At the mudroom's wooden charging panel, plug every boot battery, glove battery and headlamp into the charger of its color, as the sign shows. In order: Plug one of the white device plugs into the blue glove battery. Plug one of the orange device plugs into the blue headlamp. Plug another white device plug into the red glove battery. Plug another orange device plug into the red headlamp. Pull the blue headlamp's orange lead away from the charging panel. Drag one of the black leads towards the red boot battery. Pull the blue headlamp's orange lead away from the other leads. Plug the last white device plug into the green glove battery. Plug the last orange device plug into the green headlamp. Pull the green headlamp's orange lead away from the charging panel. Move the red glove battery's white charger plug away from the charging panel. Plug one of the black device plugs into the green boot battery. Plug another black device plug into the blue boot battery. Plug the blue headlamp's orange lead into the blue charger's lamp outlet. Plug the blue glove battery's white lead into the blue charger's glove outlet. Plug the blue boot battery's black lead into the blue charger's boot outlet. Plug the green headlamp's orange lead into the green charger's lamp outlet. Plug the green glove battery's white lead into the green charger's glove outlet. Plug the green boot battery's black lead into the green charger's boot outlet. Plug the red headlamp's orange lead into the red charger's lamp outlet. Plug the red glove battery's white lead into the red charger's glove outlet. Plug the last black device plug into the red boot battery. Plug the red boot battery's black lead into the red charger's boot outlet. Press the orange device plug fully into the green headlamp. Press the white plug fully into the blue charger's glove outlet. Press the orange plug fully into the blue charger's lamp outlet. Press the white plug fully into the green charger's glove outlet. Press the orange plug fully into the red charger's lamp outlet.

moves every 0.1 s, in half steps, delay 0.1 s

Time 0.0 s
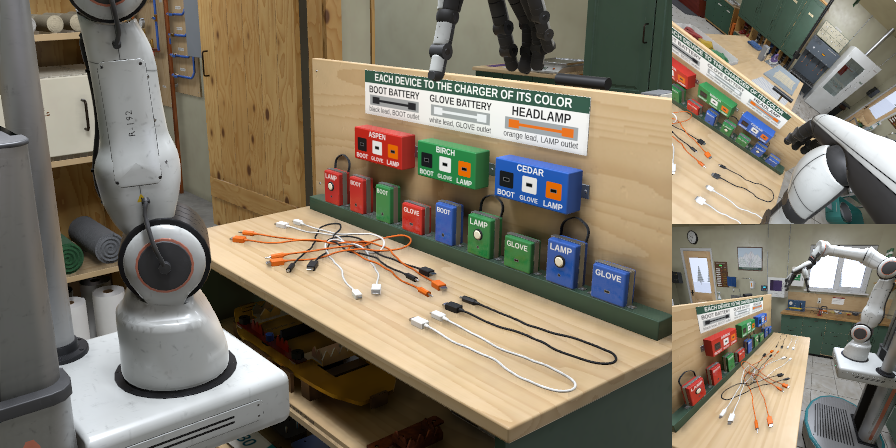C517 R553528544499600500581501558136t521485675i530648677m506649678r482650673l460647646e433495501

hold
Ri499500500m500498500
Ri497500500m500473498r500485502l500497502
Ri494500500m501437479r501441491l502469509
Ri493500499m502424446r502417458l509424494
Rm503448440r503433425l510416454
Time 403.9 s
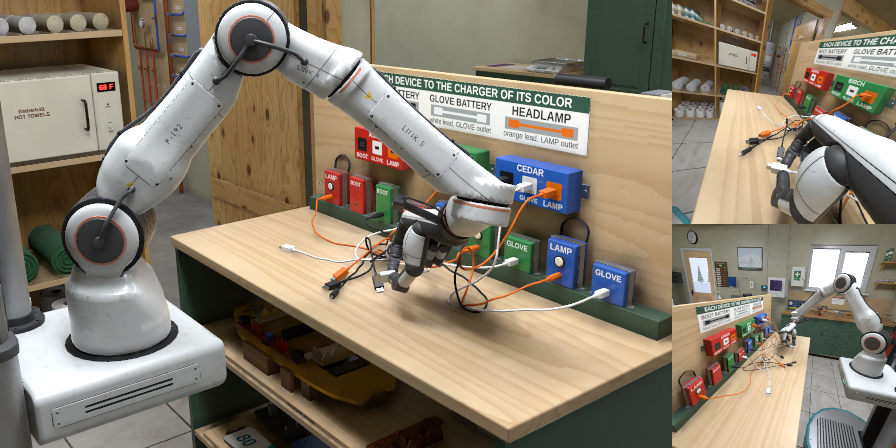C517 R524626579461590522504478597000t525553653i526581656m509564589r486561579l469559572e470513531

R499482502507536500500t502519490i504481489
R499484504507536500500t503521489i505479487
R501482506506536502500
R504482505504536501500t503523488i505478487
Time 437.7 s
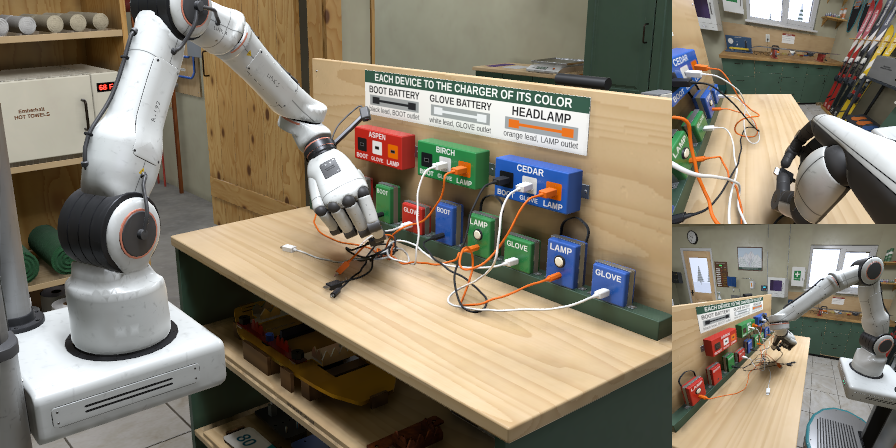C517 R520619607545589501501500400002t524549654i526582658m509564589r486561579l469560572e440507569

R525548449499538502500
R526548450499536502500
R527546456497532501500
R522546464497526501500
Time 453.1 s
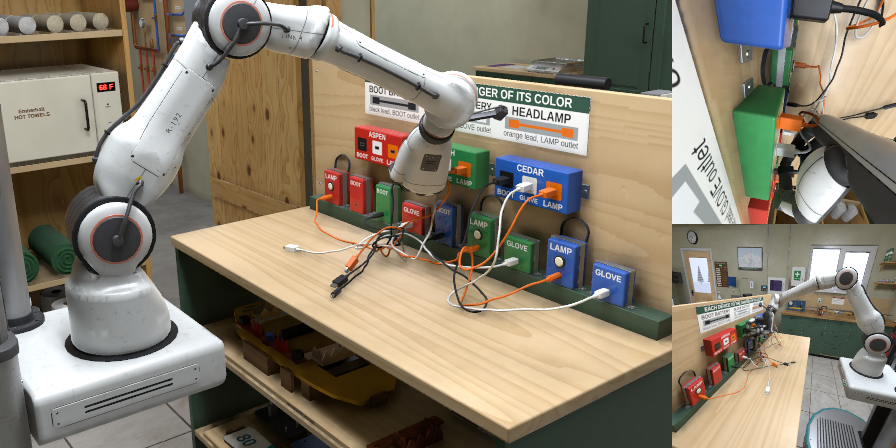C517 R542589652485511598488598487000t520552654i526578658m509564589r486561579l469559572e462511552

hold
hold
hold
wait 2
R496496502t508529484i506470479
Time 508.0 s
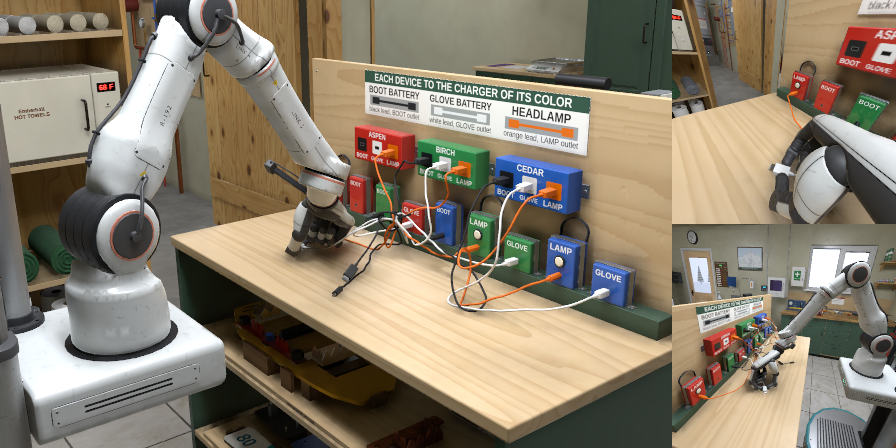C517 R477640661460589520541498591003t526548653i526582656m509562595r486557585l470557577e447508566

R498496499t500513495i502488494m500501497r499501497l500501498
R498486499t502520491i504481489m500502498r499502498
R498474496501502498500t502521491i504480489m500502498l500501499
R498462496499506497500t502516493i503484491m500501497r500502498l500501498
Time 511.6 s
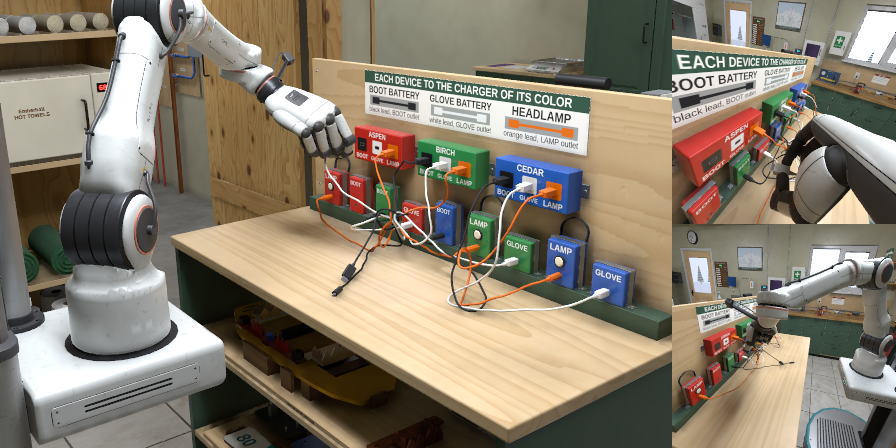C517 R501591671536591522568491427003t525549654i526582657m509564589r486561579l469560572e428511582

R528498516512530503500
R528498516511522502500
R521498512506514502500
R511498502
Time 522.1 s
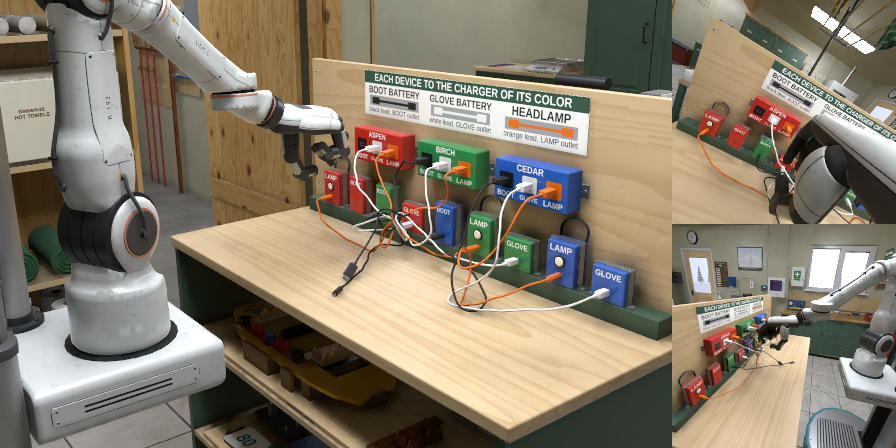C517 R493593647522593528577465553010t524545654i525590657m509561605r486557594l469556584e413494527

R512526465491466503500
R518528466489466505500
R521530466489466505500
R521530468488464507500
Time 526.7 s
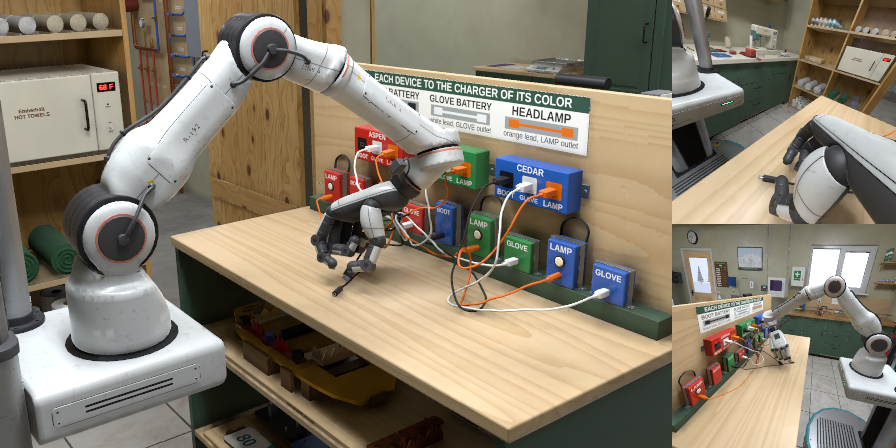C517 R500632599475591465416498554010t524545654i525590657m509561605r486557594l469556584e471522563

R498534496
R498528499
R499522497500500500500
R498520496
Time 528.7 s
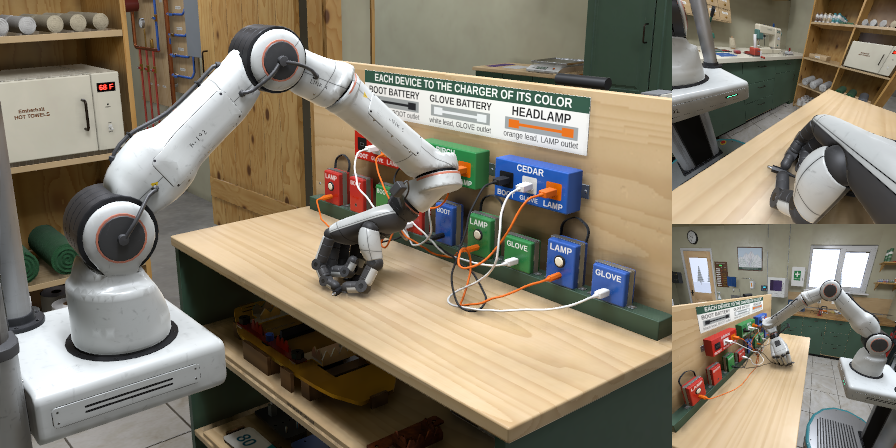C517 R500640599475590463415499553000t526551653i526577655m509561600r486557589l470557580e473526565

Rm500500496r500501496l501501497
Ri501494498m500500496r500501496l500501497
Rm500500496r499501496l500501497
hold
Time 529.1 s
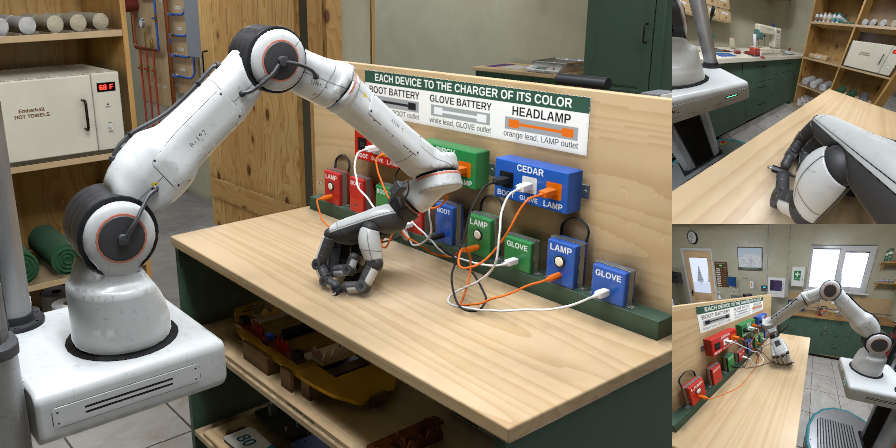C517 R500640599475590463415499553000t526551653i526577656m509561594r486558584l470558576e473526565

Rt499506498m500501497r499501497l500501497
hold
R495498497t500512496i502490495m500502499r500502499l500500499
R491488496t502519491i504483490m500501501l500500501
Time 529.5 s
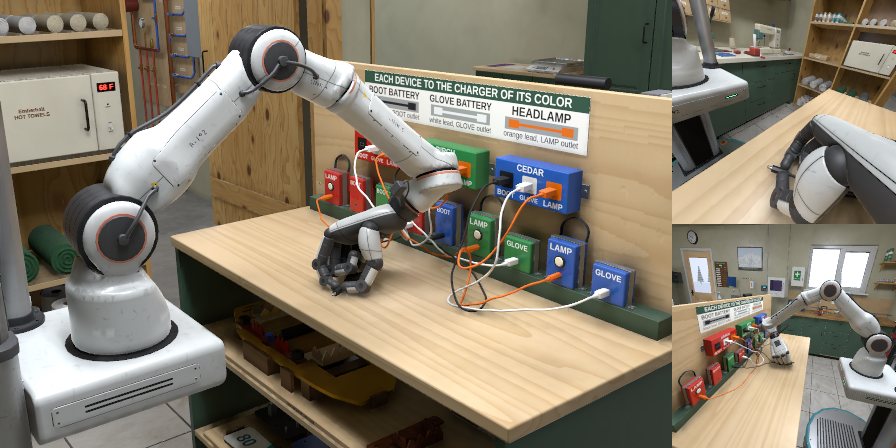C517 R500640599475590463415499553000t526551653i526577656m509562590r486559581l469559573e473525565

R487478498500504500500t502523488i504480487m500501500r500502499
R485470504501514498500t502520490i504481489m500501499l500501499
R483474508502524497500t501516493i503485492m500501497r500501497l500501497
R481480511503532495500t501512495i502488494m500501497r500501497
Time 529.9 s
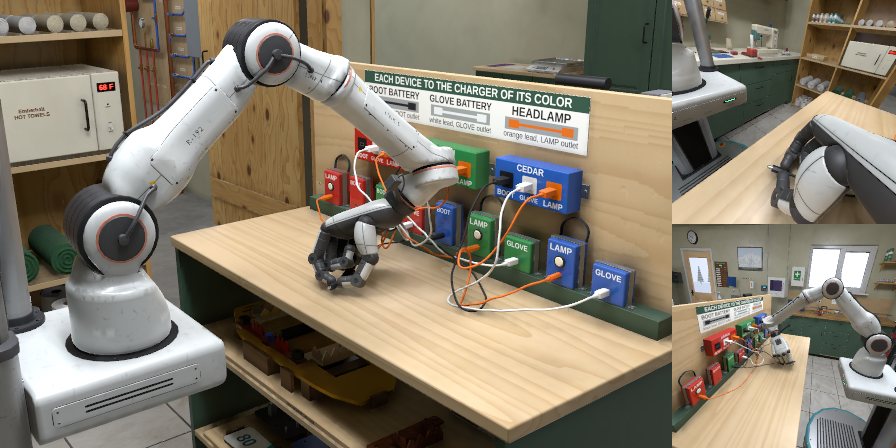C517 R497636599474590465419499559000t525552654i526577656m509564590r486561580l468560573e469520562

R478488514503536495500m500500499l501500499
R479492517502536497500t502515493i503485492r499501500l501500501
R480494518501538496500t502517491i504483490m500500501
R479494520501538496500t502520490i504481489
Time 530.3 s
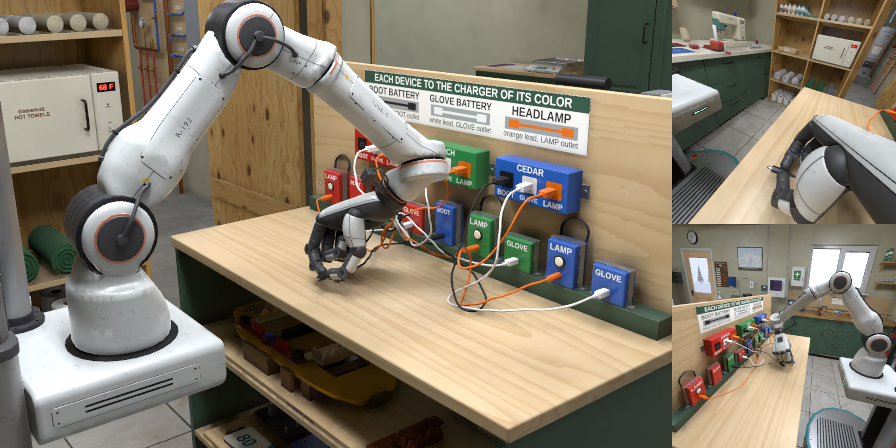C517 R492634603469591473437501578000t525552655i526577657m509564588r486562578l469560571e464514557

R478494522501538496500t503522488i505479487
R477494523501538496500t503524487i505477485
R479494524502536494500
R480492525500536493500
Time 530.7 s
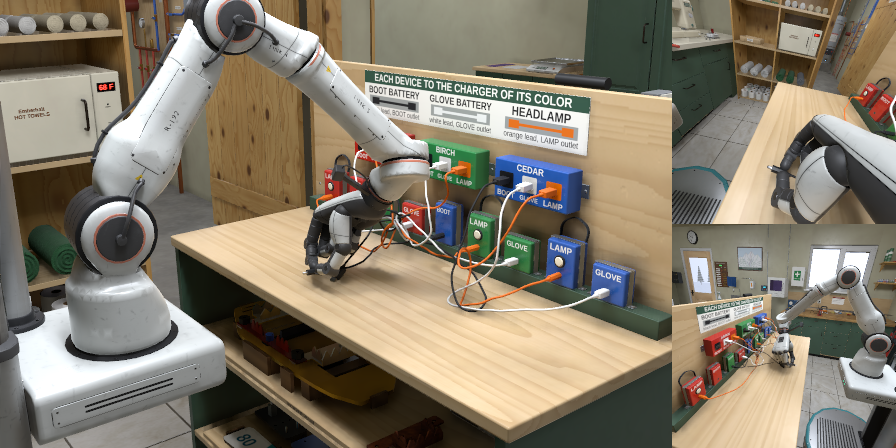C517 R488633609465592482462503592000t525552655i526576657m509564588r485562579l468560572e456508553

R479492527500538493500
R478492529500536493500
R480492530500536493500
R480492533501538491500
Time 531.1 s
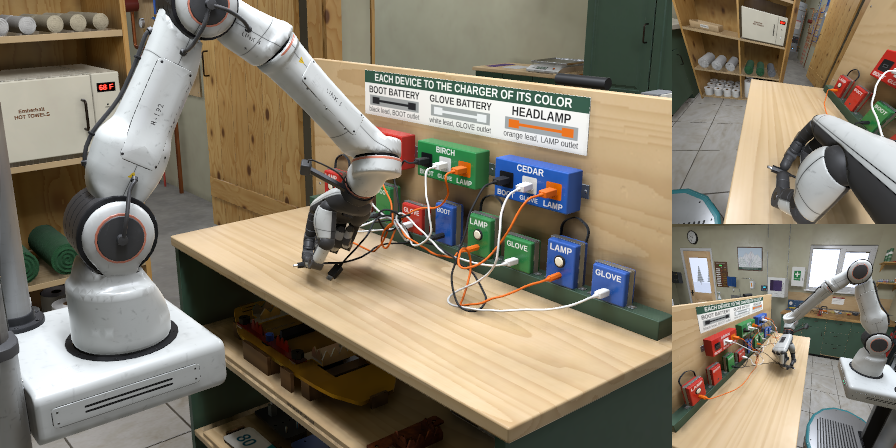C517 R484632616466594491489506599000t525552655i526576657m509564588r485562579l468560572e446502549

R482490534502536489500
R481486535502536489500
R483482537502536489500
R484480538503536488500
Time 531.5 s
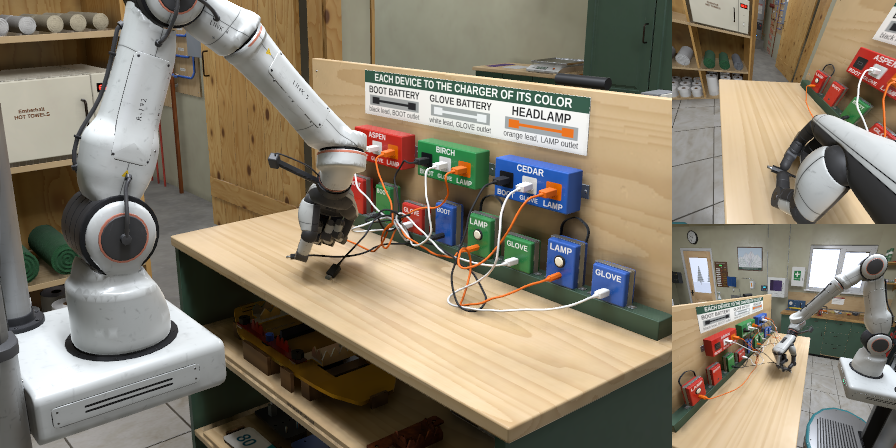C517 R480630624471596500517505598000t525552655i526576657m509564588r485562579l468560572e435498545

R488474535506534487500
R493468532509534487500
R497464527509536487500
R500462524509536490500
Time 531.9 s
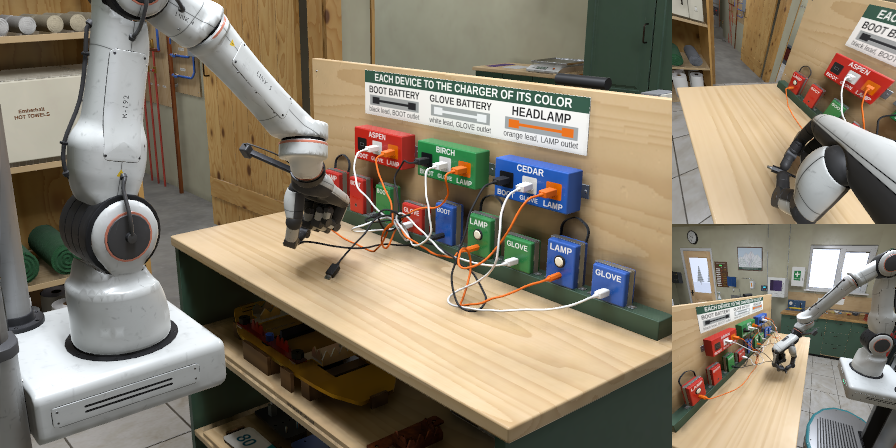C517 R479625633481598510543499590000t525552655i526576657m509564588r485562579l468560572e424495539

R503460524509534490500
R504462527509534490500
R500466536511534491500
R496474541509536494500
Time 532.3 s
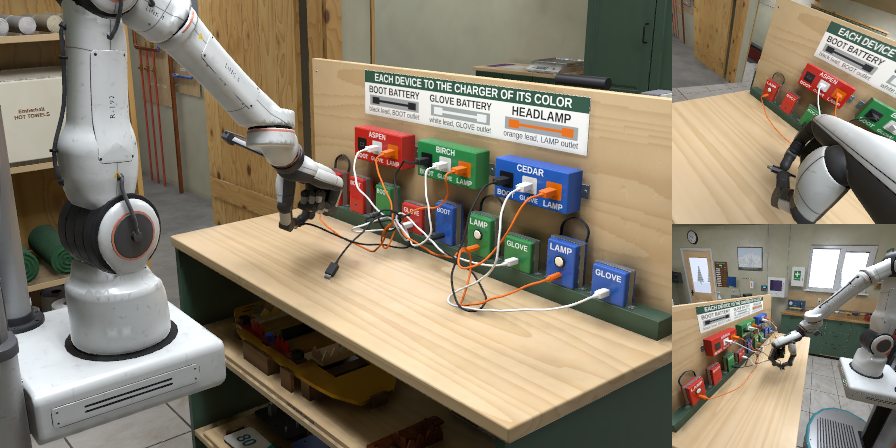C517 R480617639492598521564489576000t525552655i526576657m509564588r485562579l468560572e417494533

R493480546508536496500
R491486552508534498500
R490494554507534497500
R490506551504536498500
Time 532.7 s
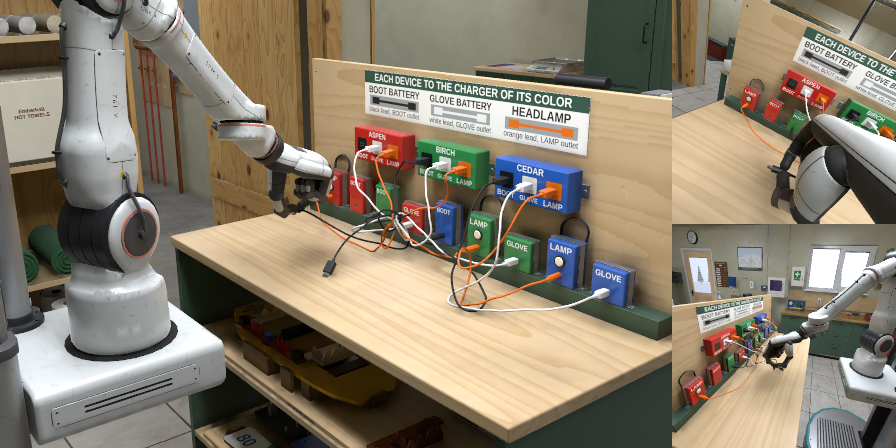C517 R479613650501596527582483555000t525552655i526576657m509564588r485562579l468560572e419495538

R490514547504536498500
R492522540502534497500
R495528535499536497500
R497532529499536497500
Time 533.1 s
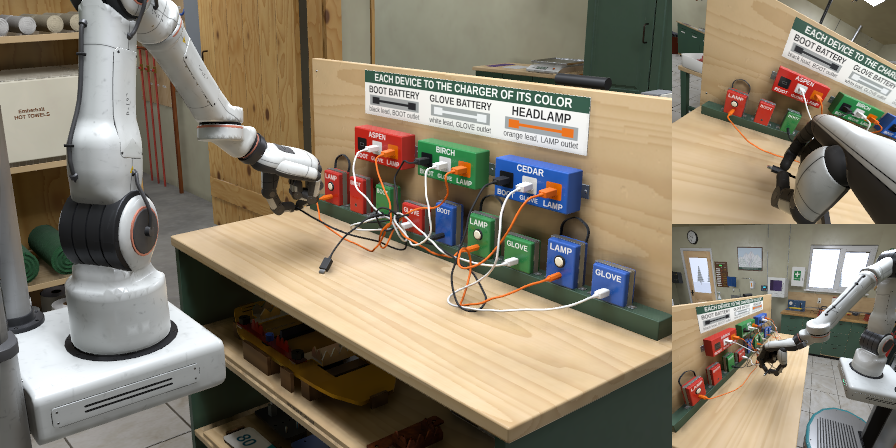C517 R478617660510596527593481531000t525552655i526576657m509564588r485562579l468560572e421497553

R501532527501534498500
R507526526502534497500
R510518528503534495500
R509514530506534494500
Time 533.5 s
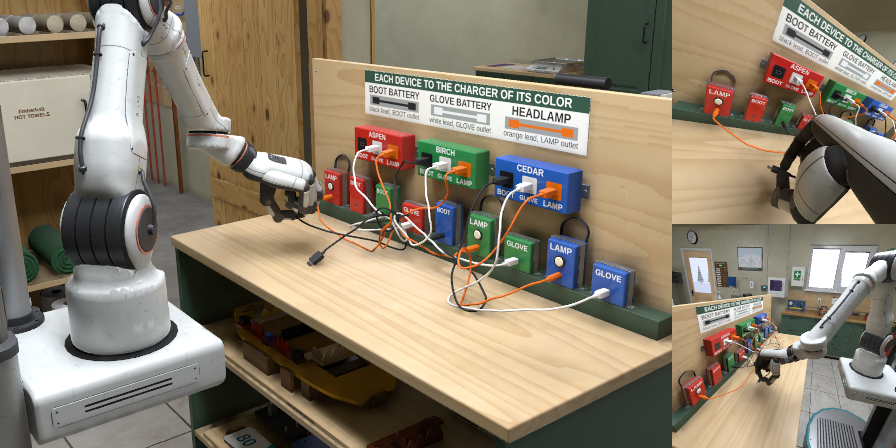C517 R479624666519595524598479505000t525552655i526576657m509564588r485562579l468560572e421503569

R510510531506534494500
R513506528508536496500
R513504528509534497500
R511504527509534497500
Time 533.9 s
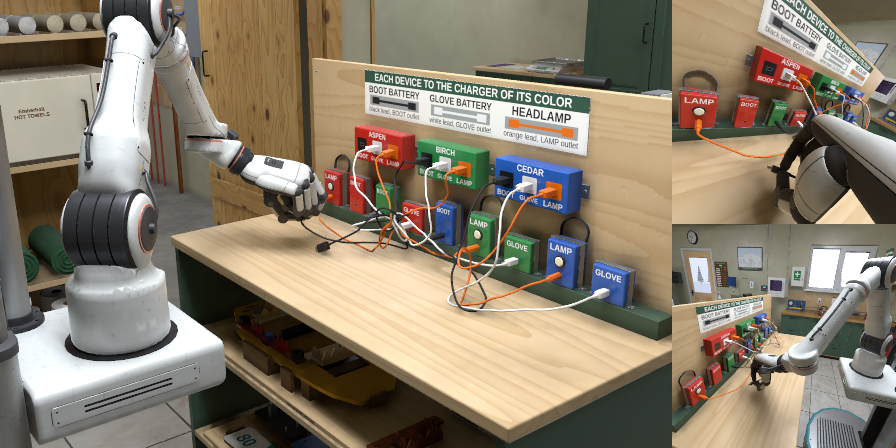C517 R482626673529593523595476478000t525552655i526576657m509564588r485562579l468560572e421511582

R512502525511534495500
R512502525512532496500
R512502525513532499500
R513502523513532499500
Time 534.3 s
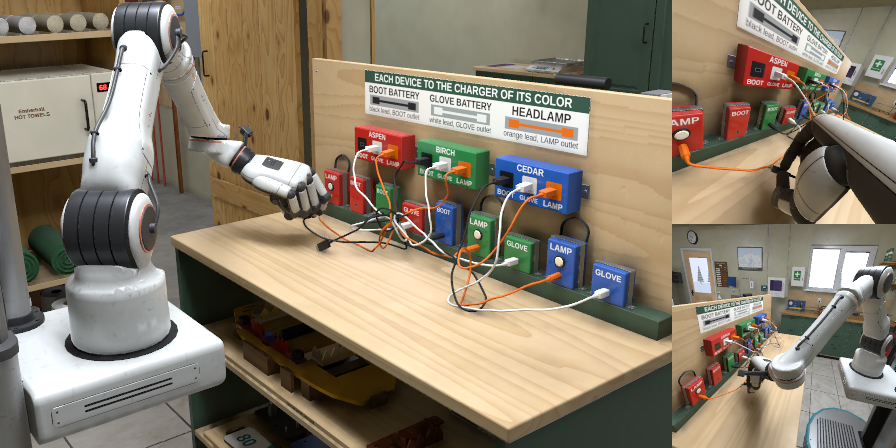C517 R485627679537590522585477453000t525552655i526576657m509564588r485562579l468560572e422520593

R514502522514532497500
R513502521514534497500
R513502521514532500500
R515502520516532501500
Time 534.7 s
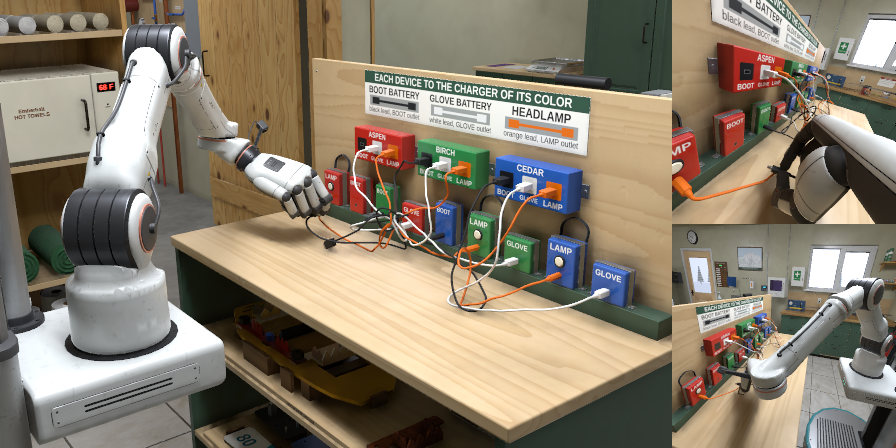C517 R488627684543588521570482431000t525552655i526576657m509564588r485562579l468560572e423530601

R516502516516532501500
R514504514516530501500
R517504514513528502500
R523504516512522501500
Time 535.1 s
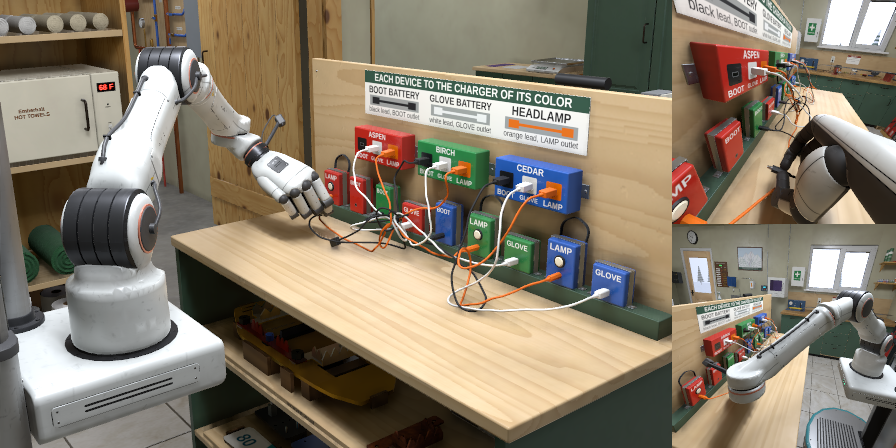C517 R492628688548586520551492414000t525552655i526576657m509564588r485562579l468560572e427540608

R520504513509514501500
R508502506504506501500
hold
R499496497t503523487i505478485
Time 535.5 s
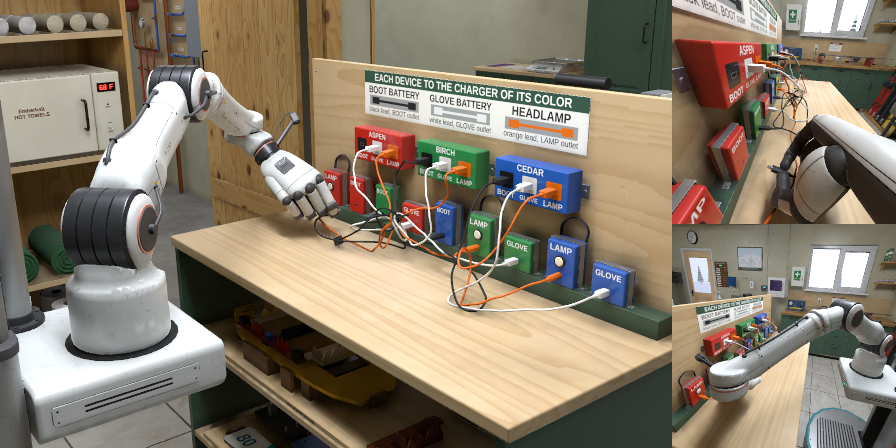C517 R495630691549585519542496410000t525552655i526576657m509564588r485562579l468560572e428545610

Rt502519490i504482488m500500499l500500499
R506496499499498504500t501514493i503486491m500501498r500501498
R516492506496494509500t501511495i502489494m500500499
R527488511494490516500r500500499l501500500
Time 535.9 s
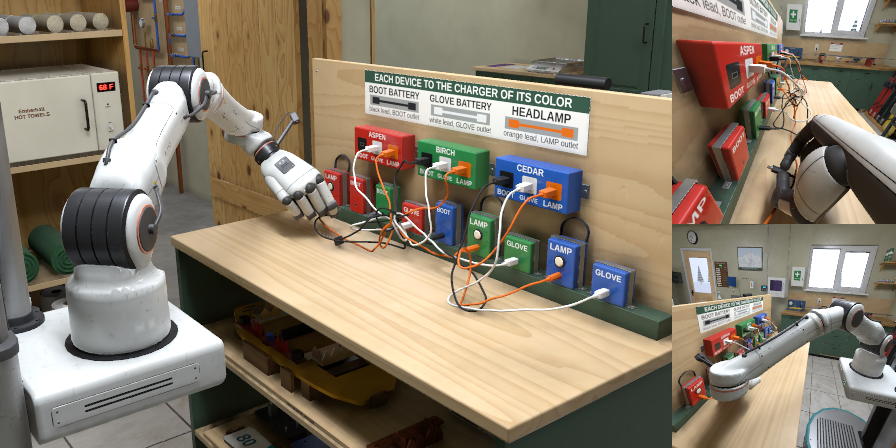C517 R495629691547586519544496410000t525552655i526576657m509565587r485562578l468560571e430545610

R528488512492488519500m500499501r500500501
R523490508494490516500
R512492503497494508500
R503496499
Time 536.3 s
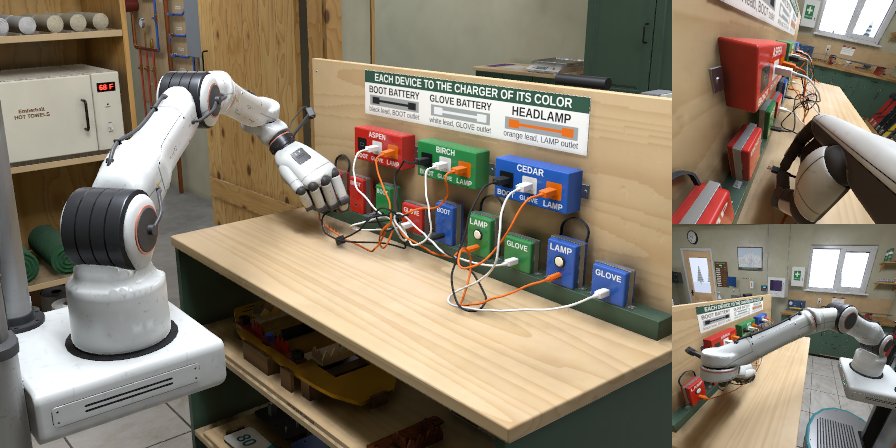C517 R500628694535592517550497414000t525552655i526576657m510564588r486562578l468560571e434548610

hold
R499498497501500498500
Rm500500501r500499500l501499501
hold
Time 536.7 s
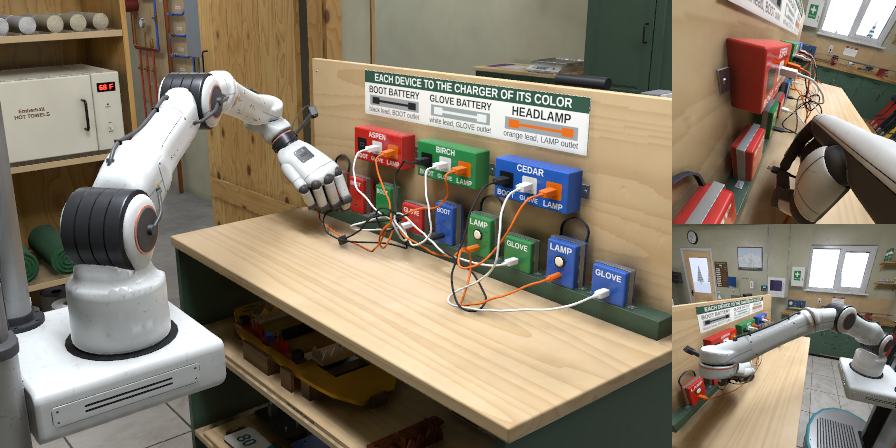C517 R500628694535592518551497414000t525552655i526576657m510564588r486562579l468560571e434548610

hold
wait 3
R508496503
R516498508500502500500
R517500507
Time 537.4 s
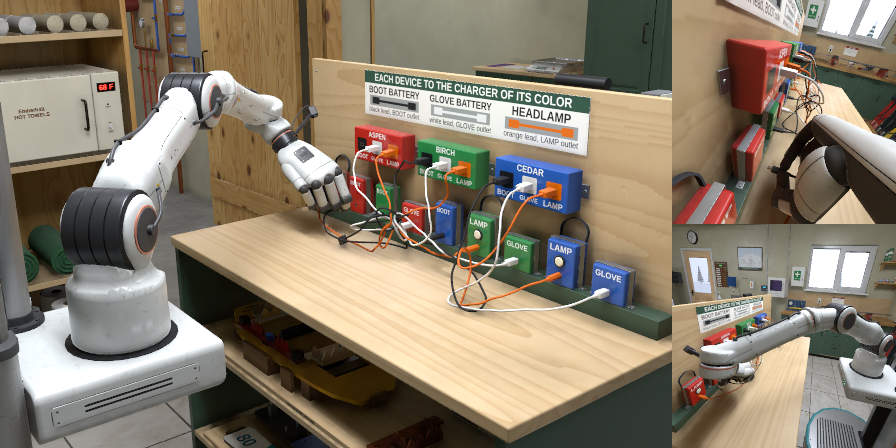C517 R501627695535592518551497414000t525552655i526576657m510564588r486561579l469559572e434551611

R514498505
R508496503
R506498502
R506498502
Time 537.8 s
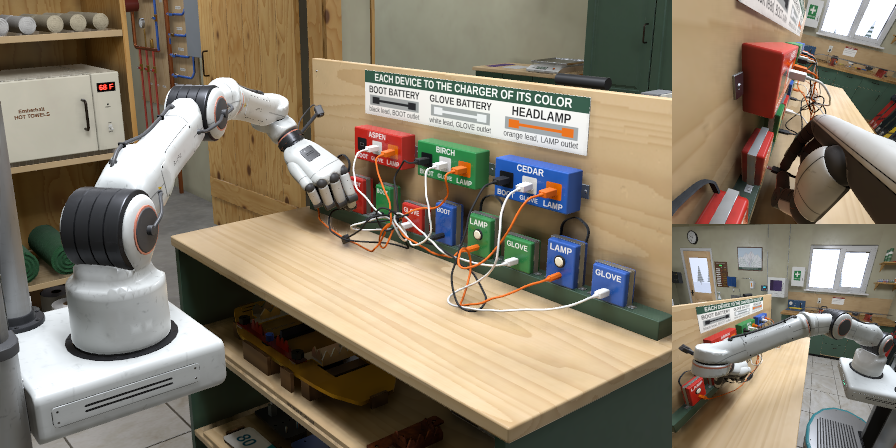C517 R504628696535592517550497414000t525552655i526576657m510564588r486561579l469559572e436555612

R506496502501498498500
Rt502513494i503487493
R503498499t502515493i503485491
Rt502517491i503483489
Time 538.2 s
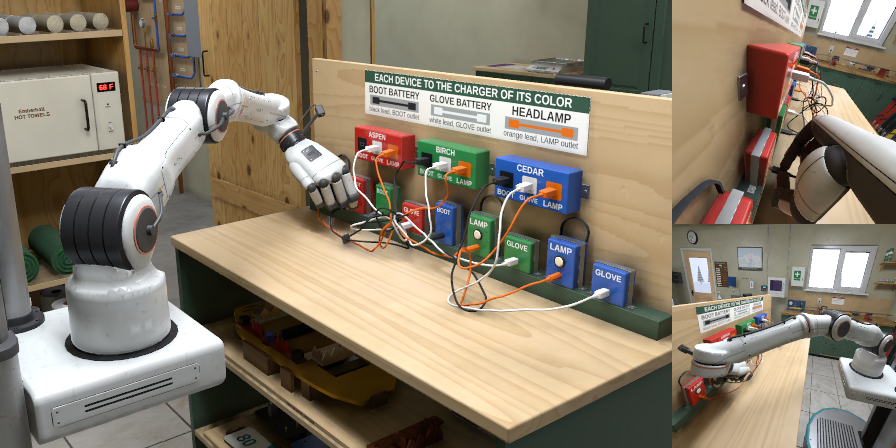C517 R505628697535592518551497414000t525552655i528577657m510564589r486561579l469559572e436555612

Rt503519490i502480487
Rt504523487i503477484
R501498498t505530482i505471479
R504498498i506472479
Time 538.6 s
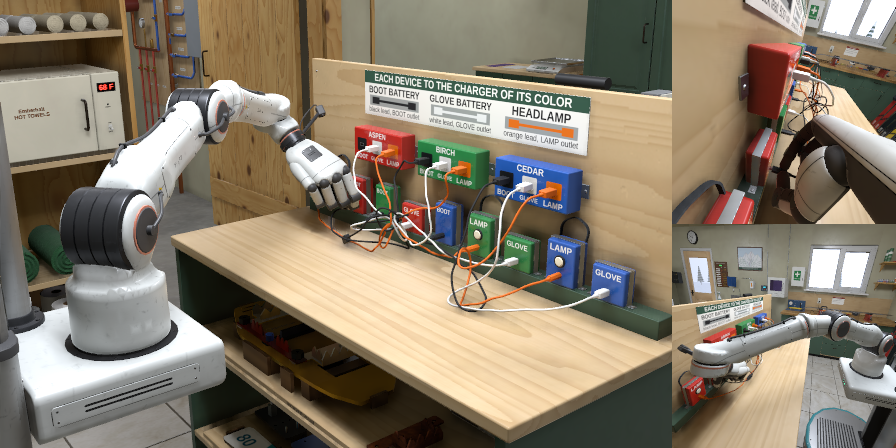C517 R505628697535592518551497414000t524552655i526577657m510564589r486561579l469559572e436556613

R507496500500498500500
R509496501t506531481i507471478
R509496501
R508498503
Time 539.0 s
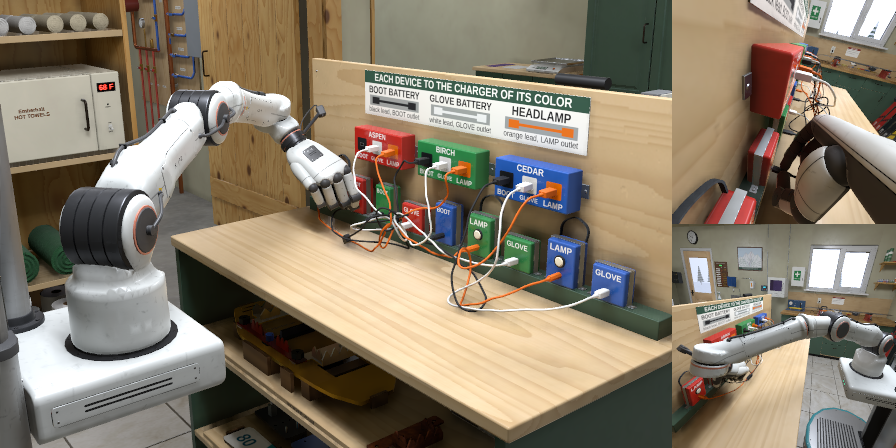C517 R506628698535592518552497414000t524553655i526577657m510564589r486561579l469559572e436557613

R508498503
R511498502
R514498505
R513498506
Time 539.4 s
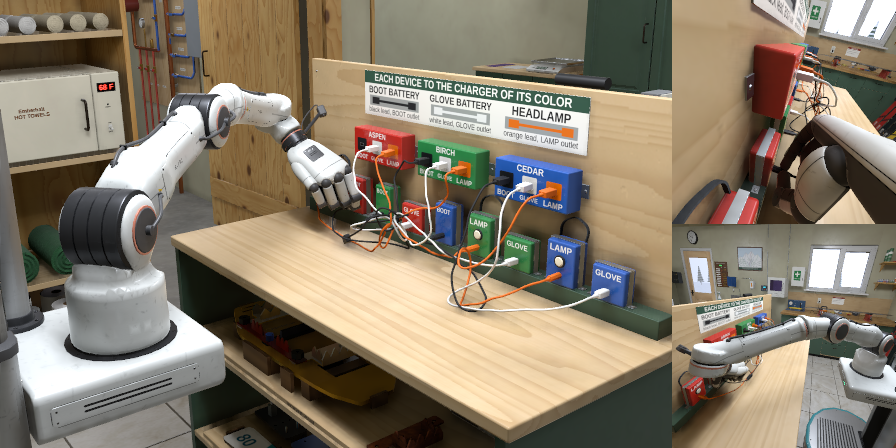C517 R506628698535592518551497414000t523553654i526577657m510564589r486561579l469559572e437559613

hold
hold
R506498499
R501496496t505523487i505476484
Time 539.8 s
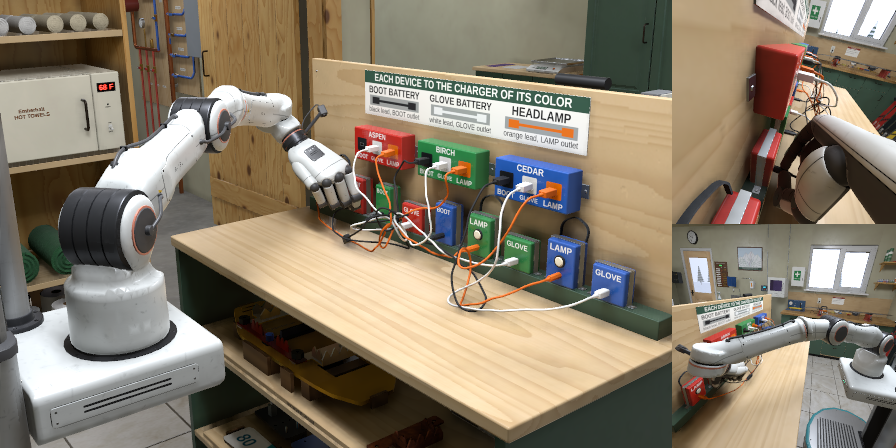C517 R506628698535592518551497414000t522553654i526577657m510564589r486561579l469559572e436559613

R499496494t502508496i502491495
R501496496499500502500t499500500i500501500
Rt500499500
Rt500498500i500502500
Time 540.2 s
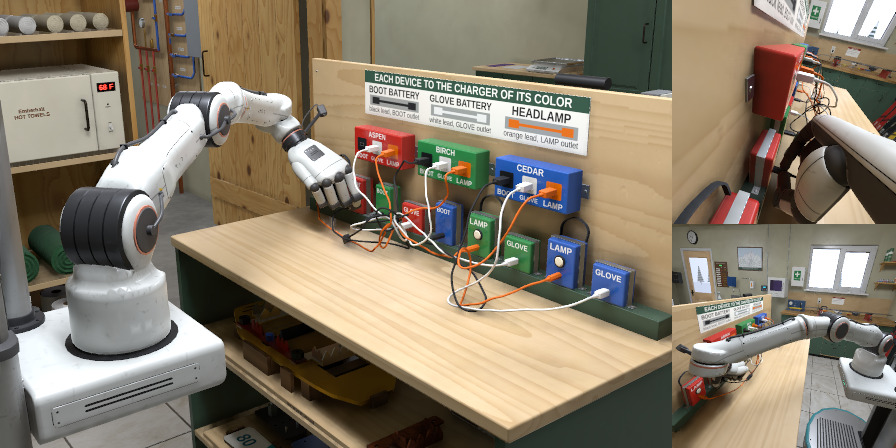C517 R507627698535592518552497414000t522552655i526578658m510564589r486561579l469559572e437558613

Rt500498500i499502500
Rt501494500i499507500m500499503r500499502l500499502
Ri499507499m500499508
Rt502497500i500504499m500499508r500497509l500499506
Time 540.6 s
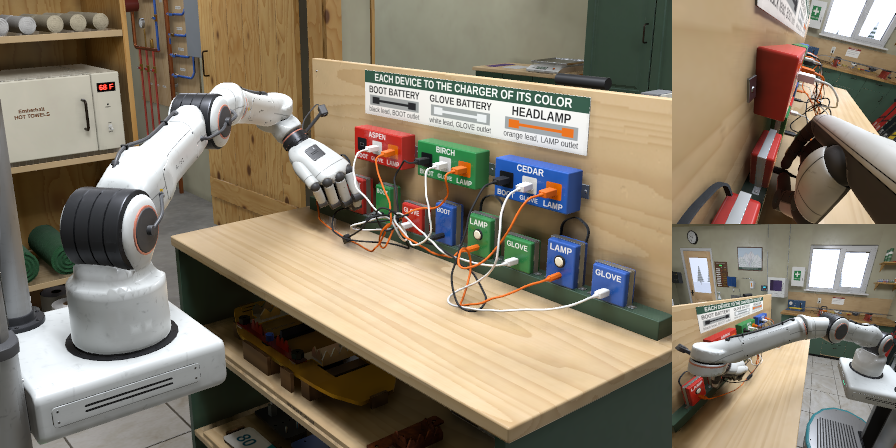C517 R507628698535592517552497414004t523548655i525583657m510563591r486560580l468559573e437558613

Rt501501500m499500509r500498506l502496506
Rt501502500m499500508r500496506l502498508
Rm500498506r500498505
Rm500500503l500501504
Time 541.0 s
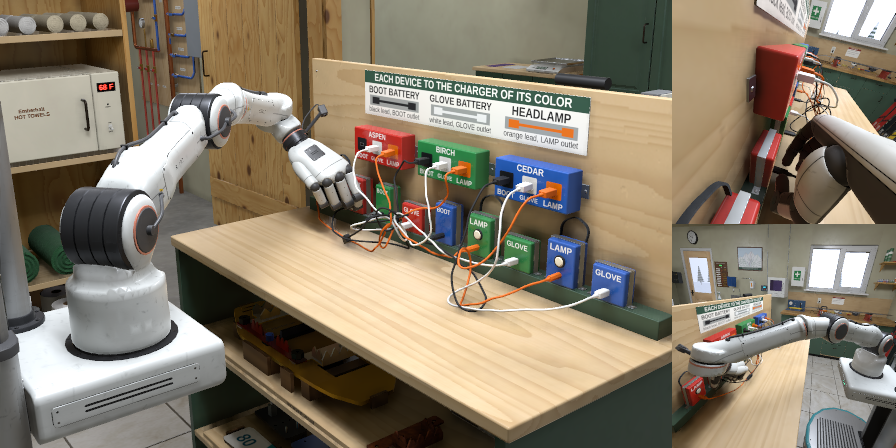C517 R506628698535592517552497414005t524547655i525586657m509562602r486556589l470555581e436558613

Rm500500502l500500502
Rr500501502
R498498496r500501502l501500501
R493494493m500500501r500501502
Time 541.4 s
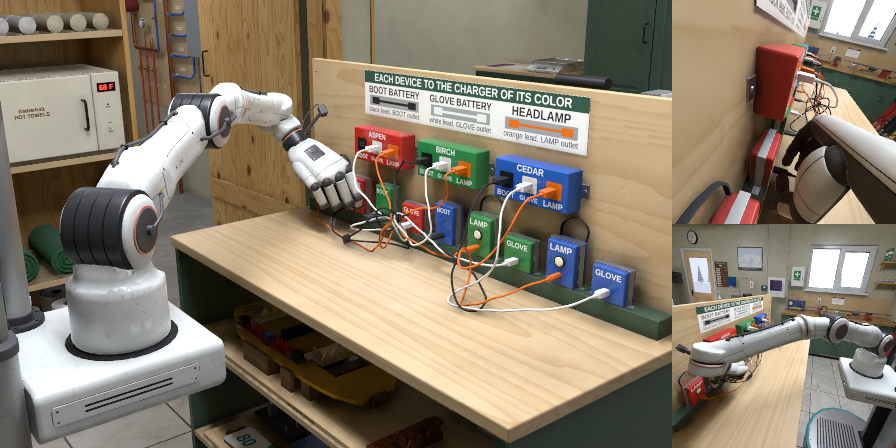C517 R506628698535592517552497414005t524548655i525586657m509562605r486557593l470556584e436558613

R488488489
R480480484
R473476479t500497500i499503500
R466468475498496499500t500494500i499505500
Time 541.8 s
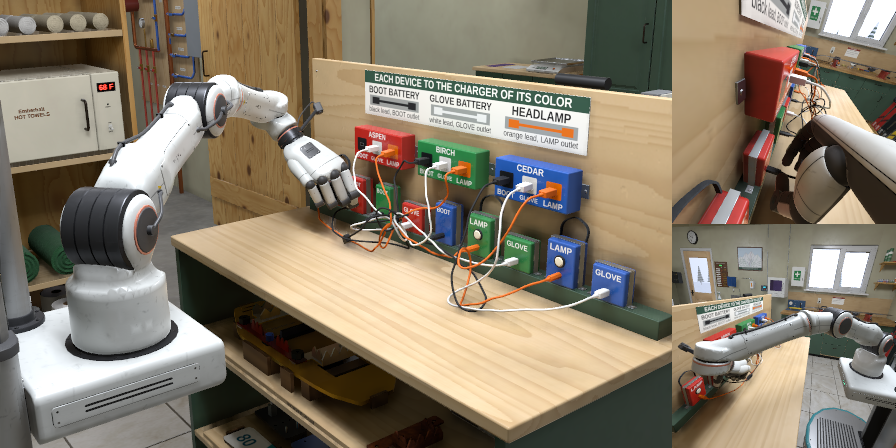C517 R502624696535592518552497415005t524547655i525587657m509562605r486557594l470556585e434549611

R464468468495492497500
R465472469491484496500
R472482474486474495500
R474488475484470494500
